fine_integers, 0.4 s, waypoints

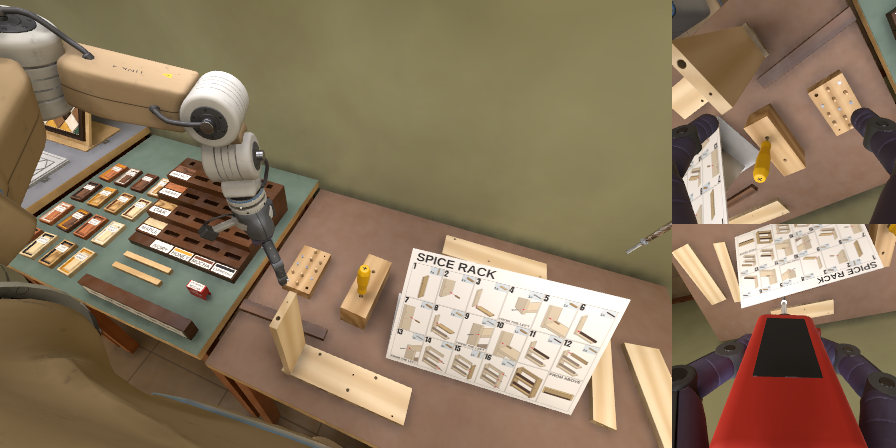R 448 -147 653, 25 0 -97, 10 99 3, 34, tips 0 -25 145, 0 26 146. L 332 346 321, 2 -6 -100, 42 91 -4, 100, tips 0 59 146, 0 -58 147. Base. Camera 83 43 831, 57 35 -74, 52 -86 0
44825,-14704,65310,1494,28855,237,3446,0,-2533,14516,0,2573,14594,33173,34598,32062,6730,30398,-788,9993,0,5856,14605,0,-5797,14667,0,0,0

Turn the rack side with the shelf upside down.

44837,-14758,65397,1493,28838,255,2004,0,1327,12439,0,-2825,10998,32987,30920,32455,13456,27866,-892,9949,0,5827,14596,0,-5817,14668,-13,-9,-13
